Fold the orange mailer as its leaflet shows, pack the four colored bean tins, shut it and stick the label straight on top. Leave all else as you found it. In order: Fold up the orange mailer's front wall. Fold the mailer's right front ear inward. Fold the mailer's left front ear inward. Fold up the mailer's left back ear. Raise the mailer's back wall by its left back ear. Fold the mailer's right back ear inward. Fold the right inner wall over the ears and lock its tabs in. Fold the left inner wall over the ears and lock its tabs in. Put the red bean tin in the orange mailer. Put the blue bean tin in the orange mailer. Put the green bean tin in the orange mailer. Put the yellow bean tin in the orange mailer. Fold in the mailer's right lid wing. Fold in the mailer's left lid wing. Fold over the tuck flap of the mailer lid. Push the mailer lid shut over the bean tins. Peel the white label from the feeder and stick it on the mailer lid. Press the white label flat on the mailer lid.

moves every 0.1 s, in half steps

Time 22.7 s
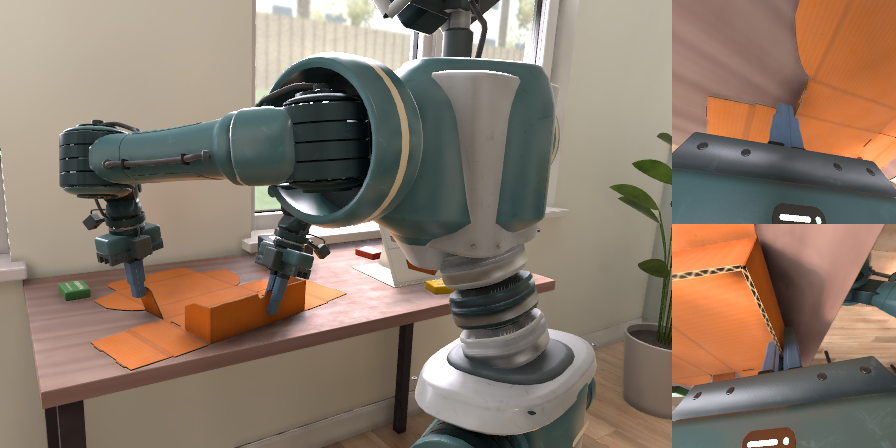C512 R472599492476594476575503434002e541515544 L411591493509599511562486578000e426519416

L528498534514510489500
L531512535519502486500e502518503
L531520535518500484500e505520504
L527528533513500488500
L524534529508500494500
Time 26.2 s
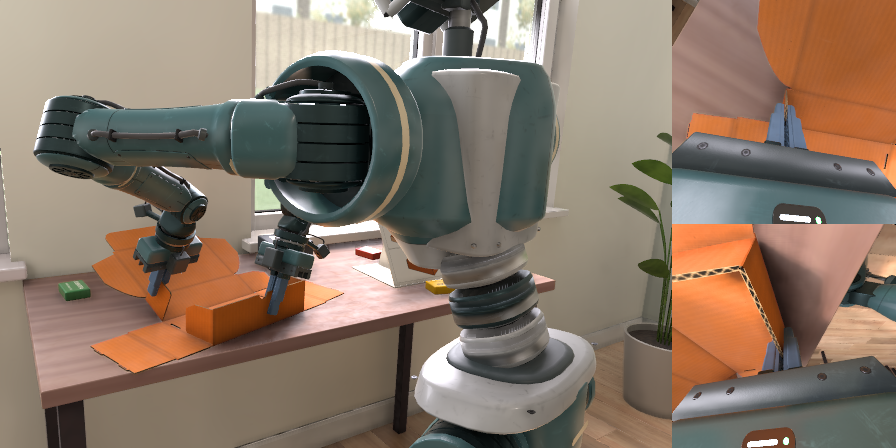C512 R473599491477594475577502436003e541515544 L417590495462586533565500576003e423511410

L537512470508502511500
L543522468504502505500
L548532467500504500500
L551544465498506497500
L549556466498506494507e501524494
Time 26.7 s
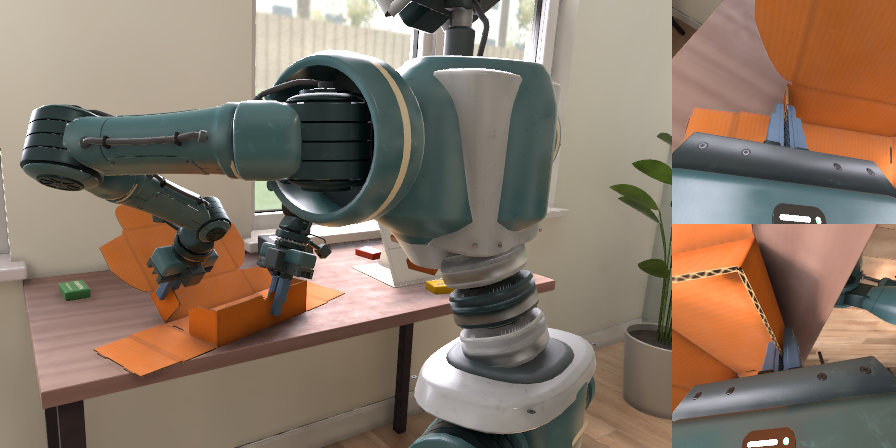C512 R474599490478594474578500437003e542515544 L423590489450576542564500577003e422514405

L546566468494500492500
L541570475489496488500
L522552489494496492500
L509544496
L505536496494500492500
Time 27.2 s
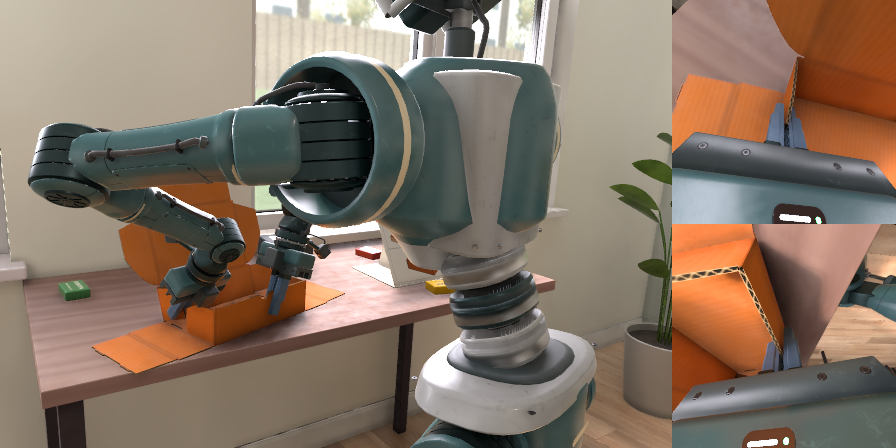C512 R473599491477594475577502436003e542516544 L429598486450577539562500578003e423520406

hold
R494502505501504502500
hold
hold
L500508497498500497530
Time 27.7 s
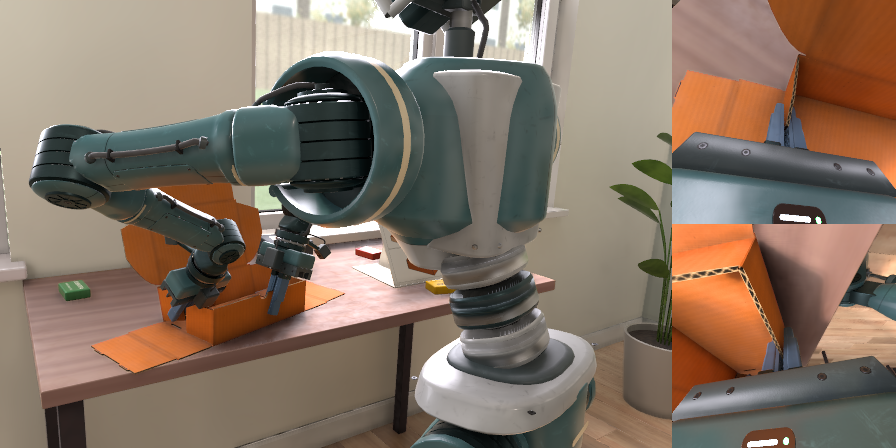C512 R473599491476594475576503436003e541515544 L429599486451578539562500579004e423520406

L498492501500500500500
L496462505
L500446503e494460495
L494438505495502494500
L487440510488502487500
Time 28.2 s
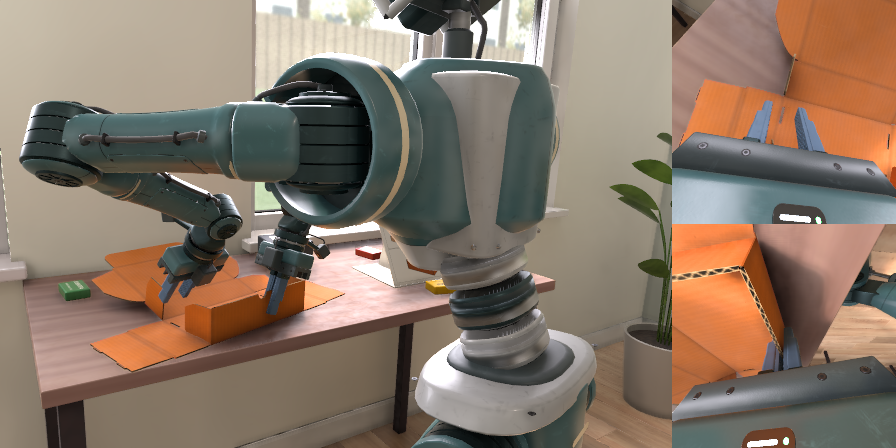C512 R472599492475594476576503435002e541515544 L428587487453580537563500578033e422513405

L484458512481502477500
L484478512475504469500
L481486514471504464500
L481490514471504464500
L485492514477504472500
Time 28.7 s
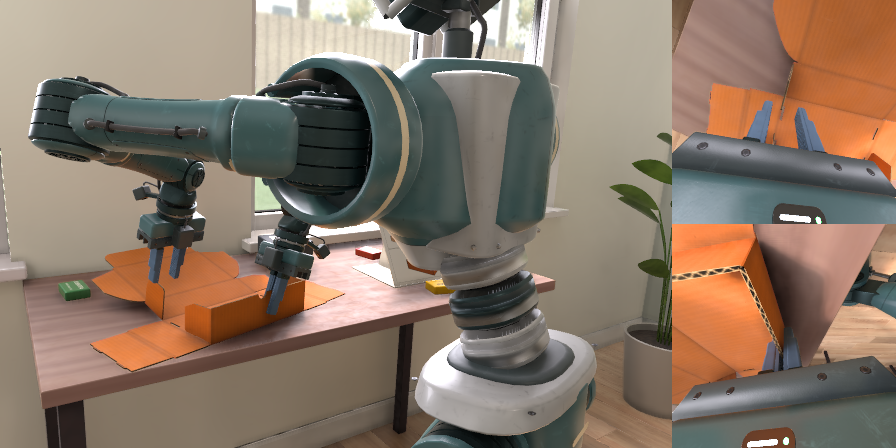C512 R472599492475594476576503435002e541515544 L423581490477596519565501576033e423506409

L492496509485504479500
L495498504492502489500
hold
hold
hold
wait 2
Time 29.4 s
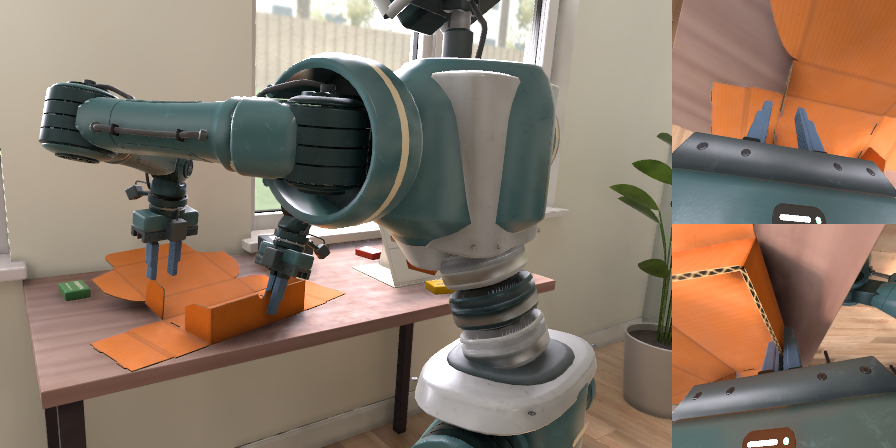C512 R472599492475594476576503435002e541515544 L422581491487598512566500575033e424507412

L489508508491500492500
L478514517483500480500
L475518521478500474500
L477522519478500474500
L485542516485500484500
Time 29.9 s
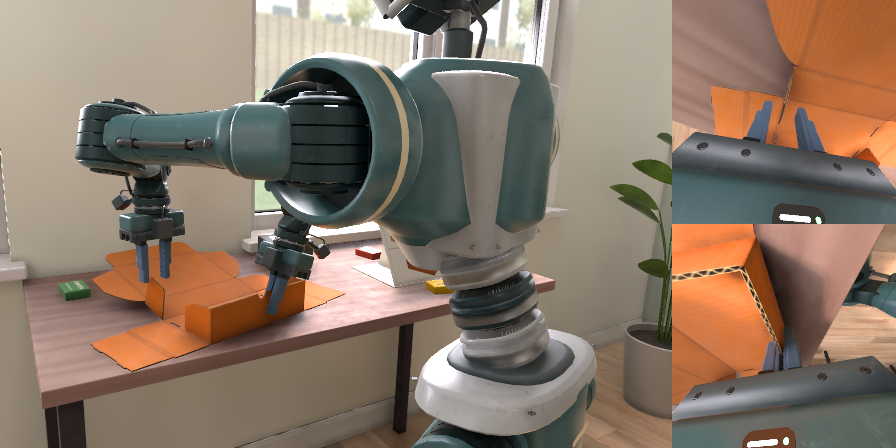C512 R472599492475594476576503435002e541515544 L417584495502600499566500575033e430513425

L488558511495500496467
L492544506
L498516504
hold
L502500503
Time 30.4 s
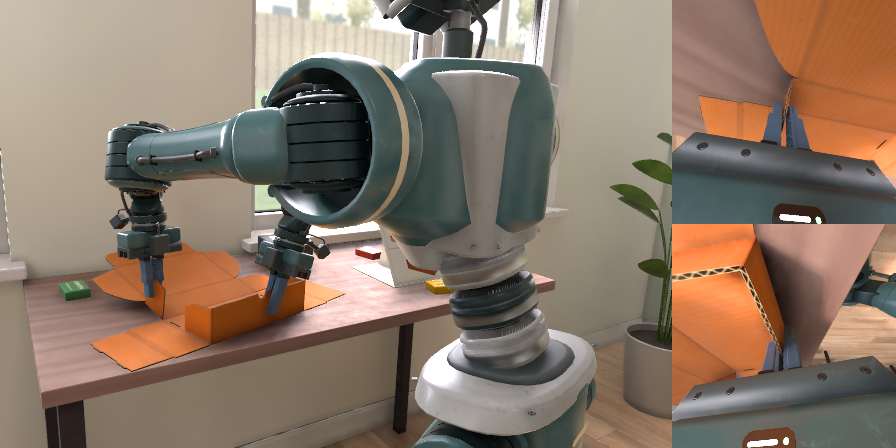C512 R472599492475594476576503435002e541515544 L416593497506600494566500575004e434519431

hold
hold
L499498498502500503500e493488490
L500498497506500508500
L504496495514500515504
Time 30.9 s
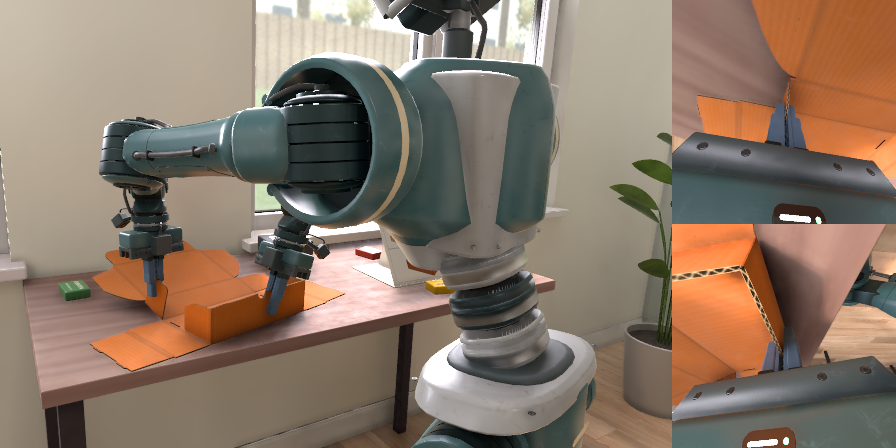C512 R472599492475594476576503435002e541515544 L416593497504600497566500575002e433518429

L506496491519500523500
L509496486525500531500
L511498484530500537500
L512500483533500541500
L514504482533500541500e485484456
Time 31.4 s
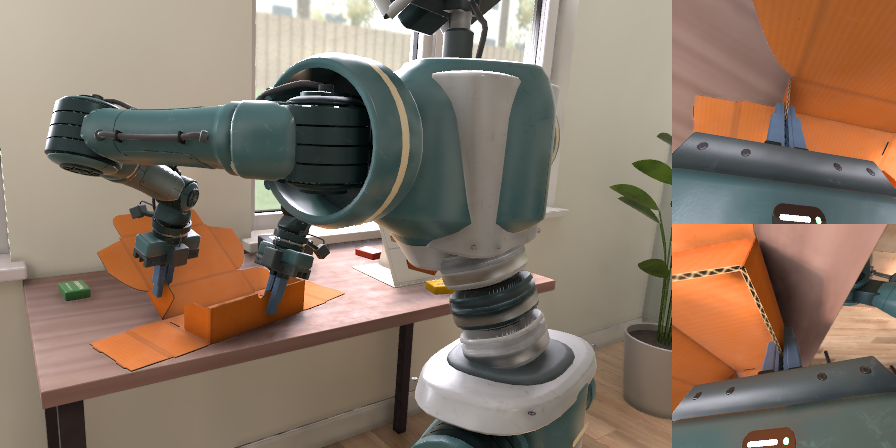C512 R472599492475594476576504435002e541515544 L420591494474594523566500575002e424511412

L517508480525500531500e491498472
L521514477518500521500e495512479
L523522478510502513500e497514490
L527530475502502506500e499516496
L530538473498500501500e500524497
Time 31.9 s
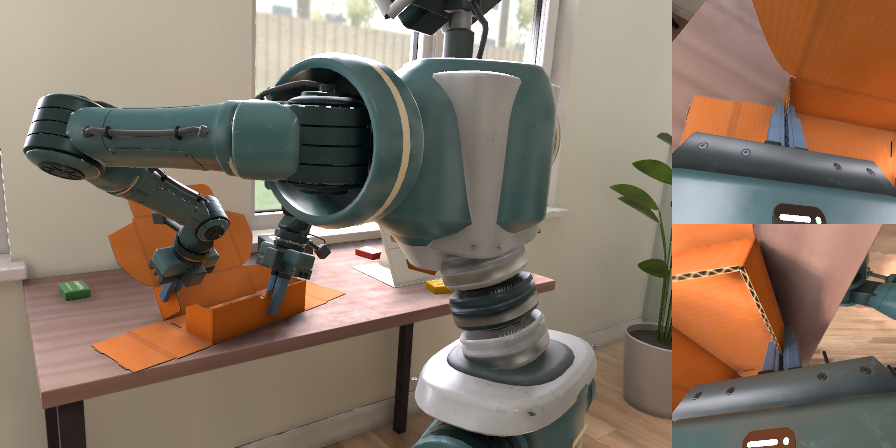C512 R473599491476594475576502435002e542516544 L424591490454579541566500575002e422512407

L533548473495500496500
L534556472491496492500
L537562473489492488500
L527564480486496485504
L516564488
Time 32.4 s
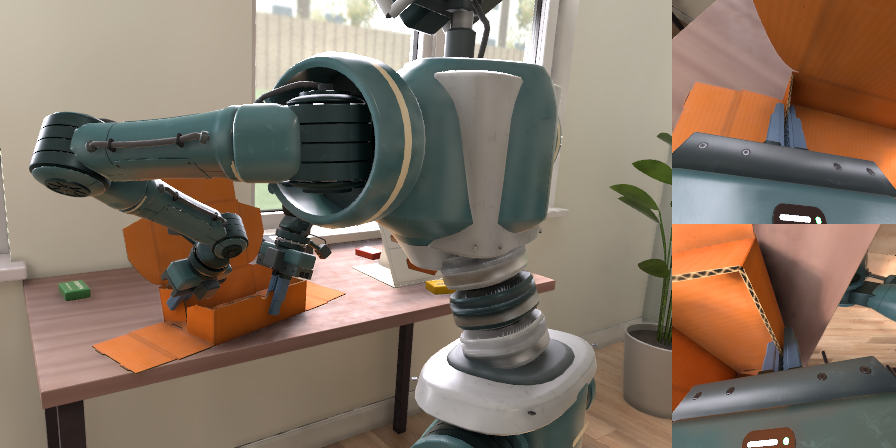C512 R473599491476594475576502436003e542516544 L429594487446574541561500579003e423517408

L508560491
hold
hold
hold
hold
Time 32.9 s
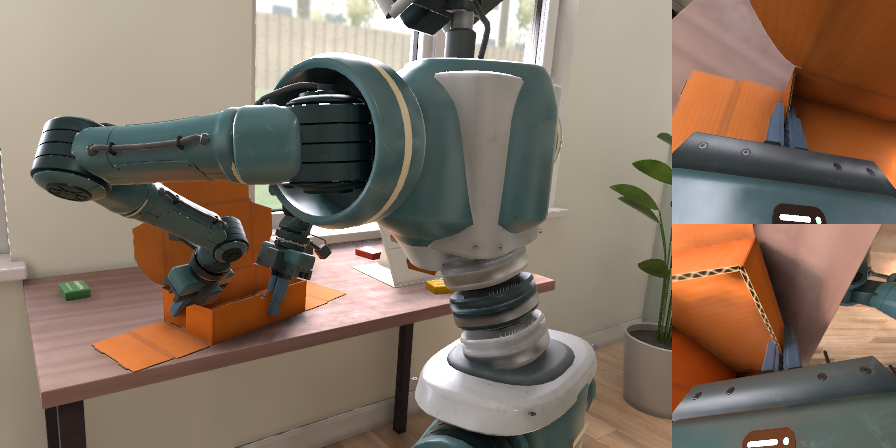C512 R473599491475594476576503435003e542516544 L430597486449576541562499579003e423518408

hold
hold
hold
hold
L496524498500500503500
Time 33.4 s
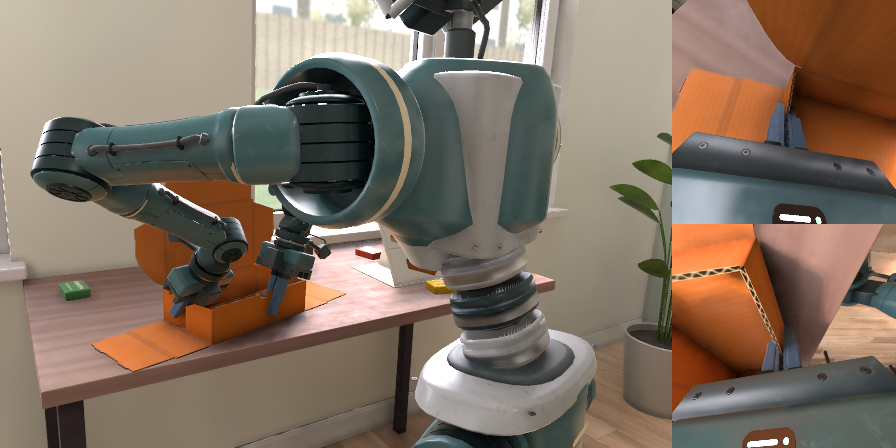C512 R473599491475594476576503435002e542516544 L430597486450576540562499578002e423518408

L493512500507500512500
L491504502510500517500
L490500503517500522500e506518508
L490502503518500524500e507522510
L491504504515500524500
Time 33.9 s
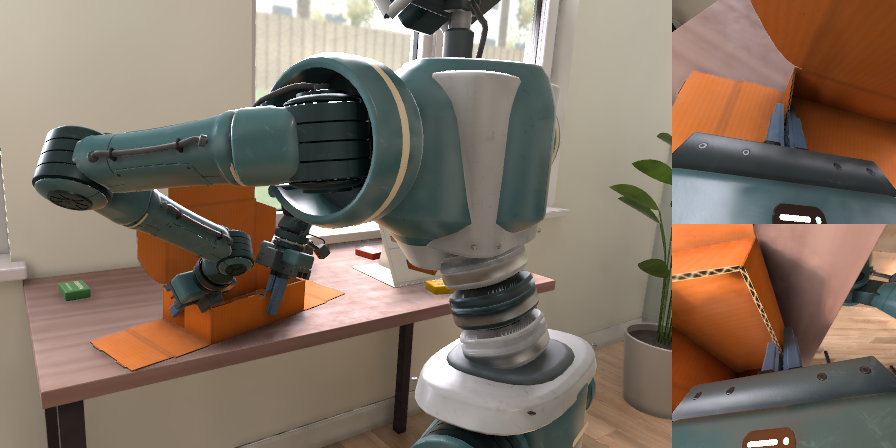C512 R472599492475594476576504435002e541515544 L429597487441566547562499579003e424521408

L492506503511500519500
hold
hold
R500502500499500498513 L492510503504500509490
hold
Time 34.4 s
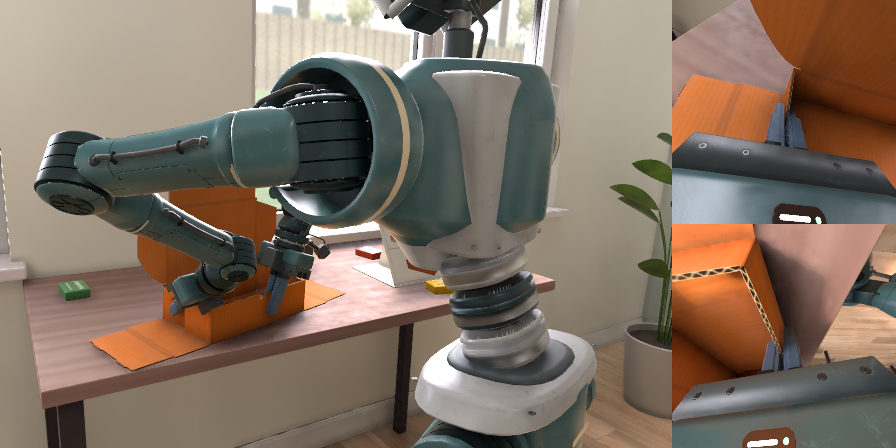C512 R472599492475594476576504435003e541515544 L429596487439562549562499578002e424522408

hold
hold
L491512502
R500500500 L491516502
R502492503 L493520500
R508462511 L494520502
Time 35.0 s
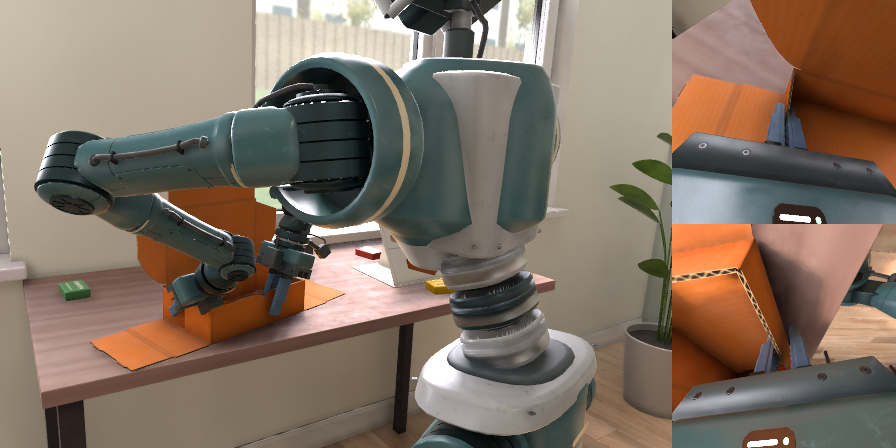C512 R473598492475594476576503435015e542515545 L429596487440563549562500578002e424522408

R518432521
R527422540501498504500 L493518500
R533432558503496508500
R534460579506492515500e591474519
R533488595510488520485
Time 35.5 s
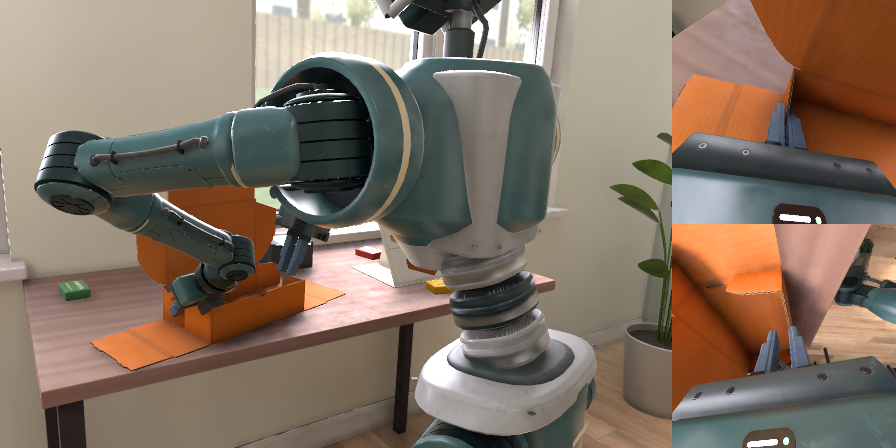C512 R480581505469593478577511437015e560506550 L429597487440564549563499578002e424522408

R525508608511486522500
R511516609514486522500
R498522611518486521500
R485526611520486520500 L493518500
R474526606519488519500
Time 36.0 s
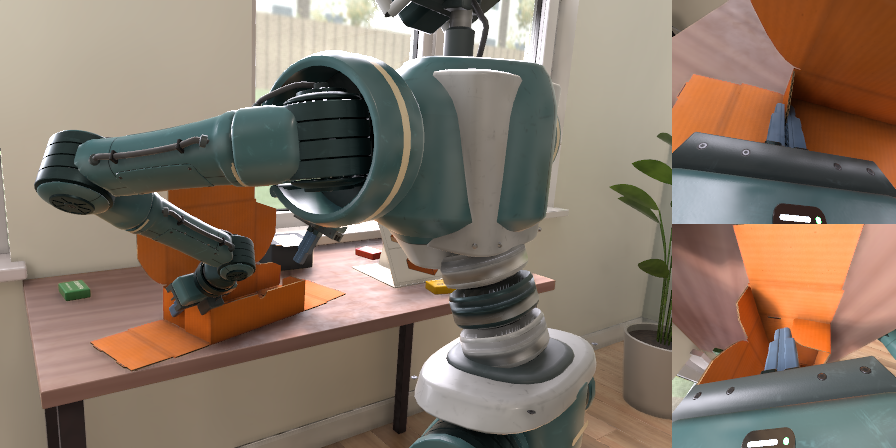C512 R483585535453587486580535451000e578510551 L429597487440564549563499578002e424522408

R465526601518490517500
R445528591514492512500
R432530573510494507500e437522499
R438536531506496505500
R453538497
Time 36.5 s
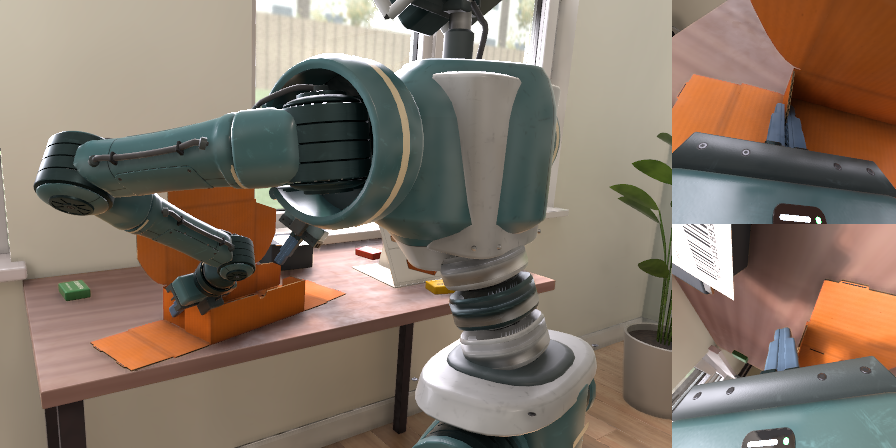C512 R470592555445583492578548461000e567517550 L429597487440564548563499578002e424522408

R473526487 L493516500510498513500
L493518500
hold
hold
hold
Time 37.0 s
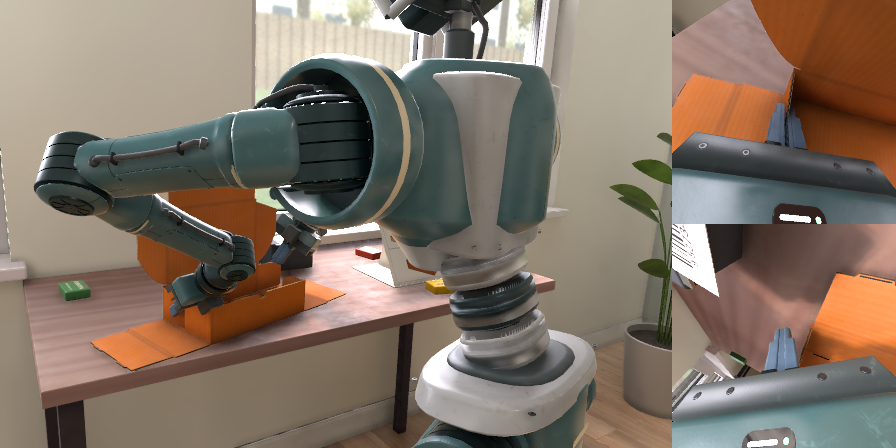C512 R466596554444583492578549462000e564518550 L429597487440564549563499578002e424522408

R517502482
R533502463502498499500
R535500449511488502500
R528500440523476501500
R514502435536464498500
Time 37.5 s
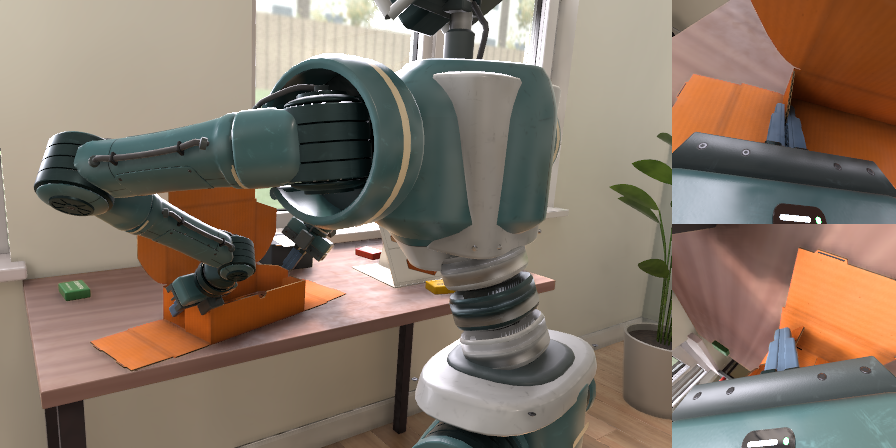C512 R473596541445583496582553478000e570515551 L429597487440563549563499578002e424522408

R500502436546456495500
R485502436551452492500
R471500444550452490500
R461502454546450485500e415482486
R451504454541448482500e399470478
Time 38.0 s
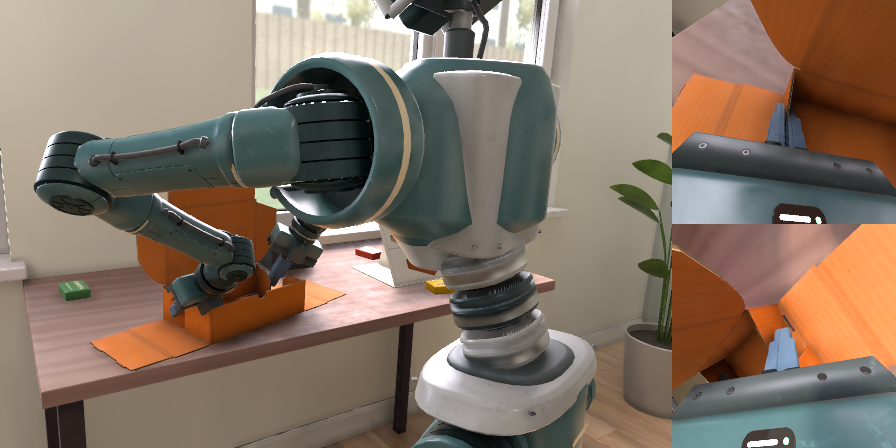C512 R467596526451587511582541541000e556512549 L429597487440563549563499578002e424522408

R451504477537452480500
R454504489530456480500
R459504495522464483500
R464504502516472485500
R470502507510482490500
